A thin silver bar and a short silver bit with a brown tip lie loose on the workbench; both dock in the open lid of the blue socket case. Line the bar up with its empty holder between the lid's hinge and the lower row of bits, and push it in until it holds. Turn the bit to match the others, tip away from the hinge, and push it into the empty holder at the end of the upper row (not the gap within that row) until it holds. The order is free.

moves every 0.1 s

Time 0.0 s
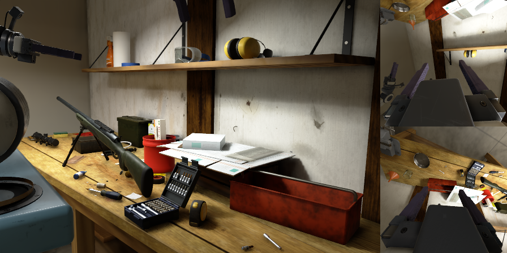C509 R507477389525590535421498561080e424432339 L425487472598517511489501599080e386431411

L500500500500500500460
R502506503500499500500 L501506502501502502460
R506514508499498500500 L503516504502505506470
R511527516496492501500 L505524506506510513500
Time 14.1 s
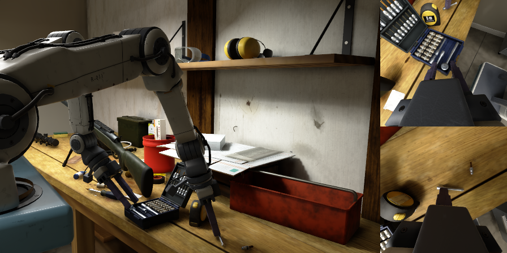C509 R520606455529596503511500401000e477488412 L457598487565573476465500406035e411480489

R501486500
R500487500
hold
hold
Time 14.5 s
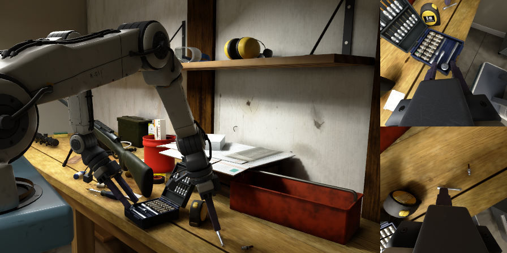C509 R520602455529596504511500401000e477486411 L457598487565573476465500406035e411480489

hold
hold
R502495499496501503540
R503491497492502507540
R504489496490503515540
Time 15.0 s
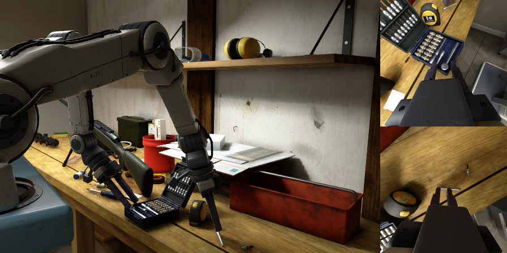C509 R520601455527596500511497401031e477486411 L457598487565573476465500406035e411480489

R504489494490503523540
R505491494494502529540
R504493494499501531500
R504495495504500528500
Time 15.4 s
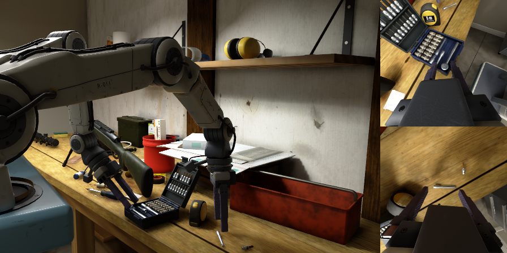C509 R522598452500600491509491401080e485495409 L457598487564573476465500406035e411480489

R504497495506499523500
R504500496506499517500
R503502496504499511500
R502503497
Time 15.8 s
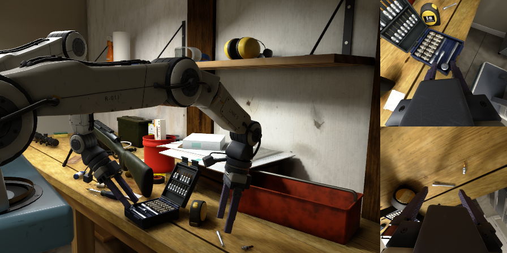C509 R523597451478597496511499401080e492504405 L457598487564573476465500406035e411480489

hold
hold
hold
R499507500 L500502500500500501500
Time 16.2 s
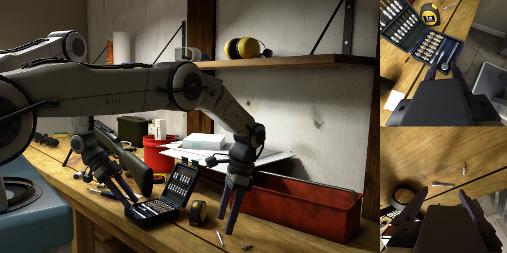C509 R524598451476597497512500401080e493505404 L457598487565573476465500406035e411480489

R497513500 L500503500501500502500
R495519499 L500505500501501503500
R494521499 L499506501
R495519499
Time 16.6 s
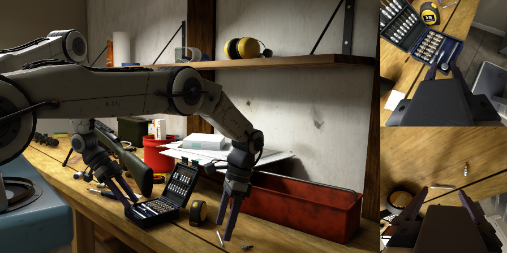C509 R523602450476597497511500401080e493507405 L457598487563574476465500406035e412479489

R496516500 L499507501
R497511500
R499507501 L500508500
R500504501
